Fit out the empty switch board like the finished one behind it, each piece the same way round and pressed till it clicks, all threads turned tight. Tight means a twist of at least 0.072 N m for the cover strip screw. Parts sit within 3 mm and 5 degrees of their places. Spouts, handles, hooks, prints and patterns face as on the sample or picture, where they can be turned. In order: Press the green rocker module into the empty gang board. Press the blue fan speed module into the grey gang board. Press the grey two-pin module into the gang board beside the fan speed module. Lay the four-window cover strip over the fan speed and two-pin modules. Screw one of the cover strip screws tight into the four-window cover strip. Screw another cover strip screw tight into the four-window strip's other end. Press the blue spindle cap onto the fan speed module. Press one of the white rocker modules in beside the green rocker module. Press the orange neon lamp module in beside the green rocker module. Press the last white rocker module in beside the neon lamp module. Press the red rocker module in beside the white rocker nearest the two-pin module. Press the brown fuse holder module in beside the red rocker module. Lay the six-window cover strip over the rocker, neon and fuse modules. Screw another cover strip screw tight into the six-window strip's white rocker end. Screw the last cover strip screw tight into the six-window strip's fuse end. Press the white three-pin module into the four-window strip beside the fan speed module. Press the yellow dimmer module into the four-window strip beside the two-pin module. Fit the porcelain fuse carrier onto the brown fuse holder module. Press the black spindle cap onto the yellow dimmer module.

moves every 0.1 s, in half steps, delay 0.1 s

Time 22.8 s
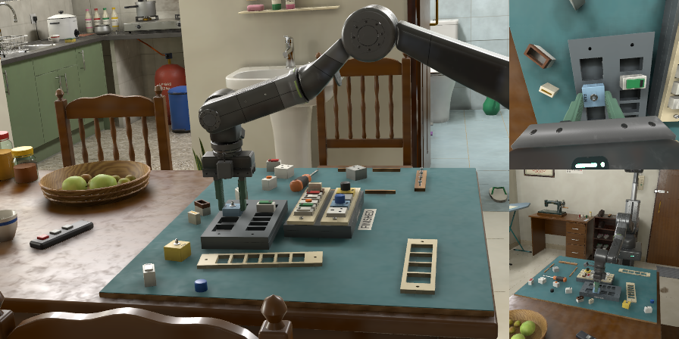C515 R482626643501600505598500481039e556529601

hold
R503504500498500499517
hold
hold
hold
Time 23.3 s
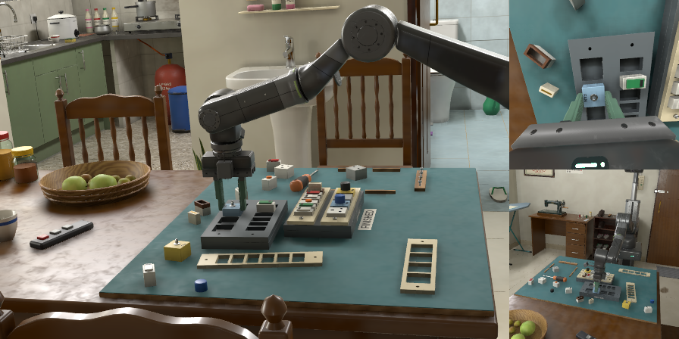C515 R482626643501600505598500481039e556529601

hold
hold
R501494498
R501488498
